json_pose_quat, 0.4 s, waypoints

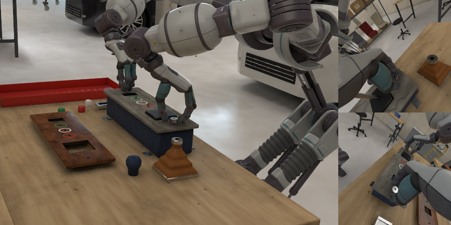R 710 -41 124, 1 0 -100, -25 97 0, 33, tips 21 32 153, 29 85 154, 5 85 155. L 640 360 126, 1 0 -100, 98 -22 1, 32, tips 21 -32 153, 29 -84 155, 6 -85 154. Base. Camera 1107 1714 606, -30 -90 -31, -95 30 6
{"right": {"position": [0.710, -0.041, 0.124], "rotation": [0.004, -0.125, 0.992, 0.000], "gripper": 0.033, "thumb": [0.021, 0.032, 0.153], "index": [0.029, 0.085, 0.154], "middle": [0.005, 0.085, 0.155]}, "left": {"position": [0.640, 0.360, 0.126], "rotation": [0.001, 0.782, 0.624, 0.004], "gripper": 0.032, "thumb": [0.021, -0.032, 0.153], "index": [0.029, -0.084, 0.155], "middle": [0.006, -0.085, 0.154]}, "base": [0.000, 0.000, 0.000]}

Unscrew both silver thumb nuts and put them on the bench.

{"right": {"position": [0.711, -0.040, 0.124], "rotation": [0.004, -0.130, 0.992, 0.000], "gripper": 0.028, "thumb": [0.021, 0.035, 0.153], "index": [0.030, 0.083, 0.154], "middle": [0.005, 0.081, 0.155]}, "left": {"position": [0.640, 0.360, 0.125], "rotation": [0.001, 0.779, 0.627, 0.004], "gripper": 0.029, "thumb": [0.021, -0.034, 0.153], "index": [0.029, -0.081, 0.155], "middle": [0.006, -0.082, 0.154]}}
